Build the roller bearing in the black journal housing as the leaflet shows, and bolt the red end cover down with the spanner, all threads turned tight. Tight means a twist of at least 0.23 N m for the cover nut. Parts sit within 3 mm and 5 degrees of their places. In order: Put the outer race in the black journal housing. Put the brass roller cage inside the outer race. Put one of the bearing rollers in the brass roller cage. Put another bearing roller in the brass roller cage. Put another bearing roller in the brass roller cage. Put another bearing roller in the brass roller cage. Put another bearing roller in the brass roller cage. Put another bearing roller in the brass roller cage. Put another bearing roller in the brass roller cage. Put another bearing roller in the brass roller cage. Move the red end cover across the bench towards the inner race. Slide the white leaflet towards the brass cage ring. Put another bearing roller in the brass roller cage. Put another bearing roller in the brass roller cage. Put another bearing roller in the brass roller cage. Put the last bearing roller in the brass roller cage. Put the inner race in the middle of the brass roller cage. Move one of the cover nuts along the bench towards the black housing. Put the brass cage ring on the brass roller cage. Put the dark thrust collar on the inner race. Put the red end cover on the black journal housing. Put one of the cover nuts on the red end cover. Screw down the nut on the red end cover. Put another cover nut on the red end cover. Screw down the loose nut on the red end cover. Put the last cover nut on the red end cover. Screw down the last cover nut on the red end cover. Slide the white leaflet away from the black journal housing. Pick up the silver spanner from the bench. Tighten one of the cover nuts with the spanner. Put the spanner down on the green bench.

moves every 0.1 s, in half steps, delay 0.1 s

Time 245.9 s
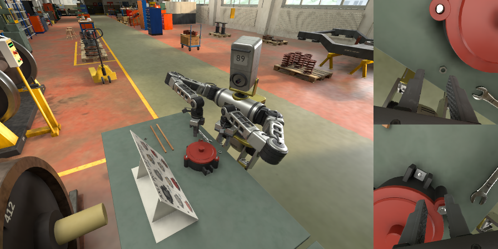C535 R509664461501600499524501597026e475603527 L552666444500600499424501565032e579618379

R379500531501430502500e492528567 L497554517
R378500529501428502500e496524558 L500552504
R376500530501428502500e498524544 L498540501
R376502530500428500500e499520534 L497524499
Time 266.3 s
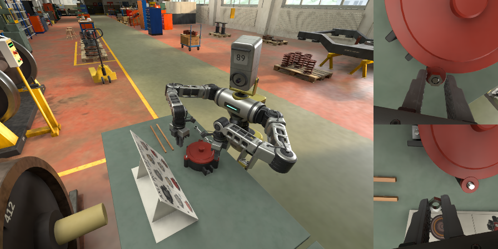C535 R490663434500600500567500426017e477612505 L542673420500600500525500597026e595626372

L500498500501382502500e503490501
L500500500501382502500
L500500500500382500500
L500500500500382500500
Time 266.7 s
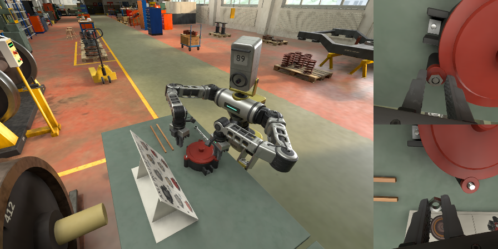C535 R490663434500600500567500426017e477613505 L542673420500600500440500580026e595624372

L500500500500382500500
L500500500500384500500
L500500500500396500500e502490499
L500500500500436500500
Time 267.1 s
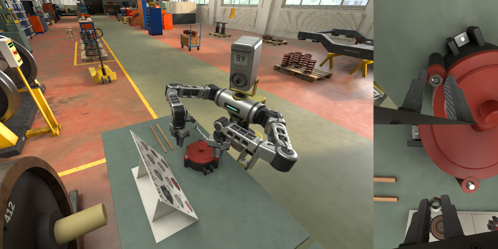C535 R490663434500600500567500426017e477613505 L542673420500600500400500504026e595623372

hold
hold
hold
L500500500500546500487
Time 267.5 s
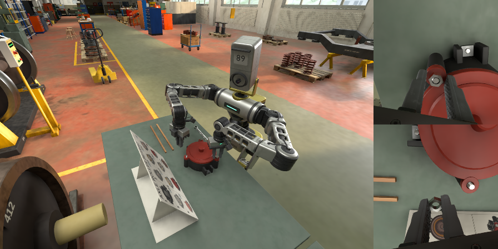C535 R490663434500600500567500426017e477613505 L542673420500600499401500486026e595623372

L500500500500594500500
L500500500500612500500
L500500500500616500500
L500500500500618500500
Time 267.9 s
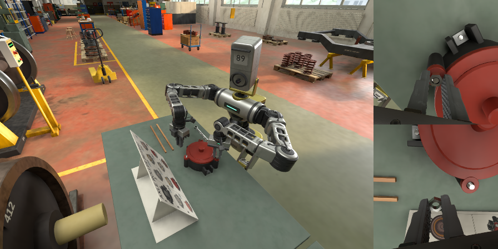C535 R490663434500600500567500426017e477613505 L542673420500600500414500551018e595625372

L500500500500618500500e502502499
L500500500500618500500
L500502500500618500500
L500502500500618500500
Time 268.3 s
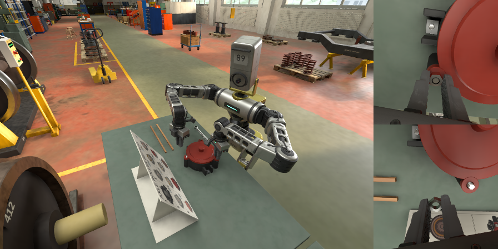C535 R490663434500600500567500426017e477613505 L542673420500600500486500599018e595626372

L500502500500618500500
L501502502500618500500
L501502502500618500500e497502499
L501502502499618498500
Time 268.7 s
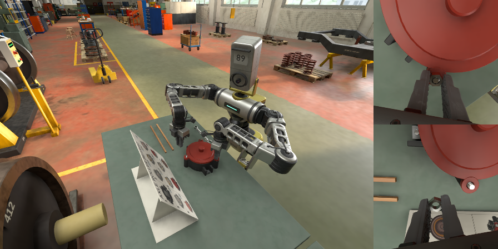C535 R490663434500600500567500426017e477613505 L542673420500600500569500573018e595627372

L501502502499618498500
L501502502502620499500
L500502500502618499500
L500502500500618500500e498498501
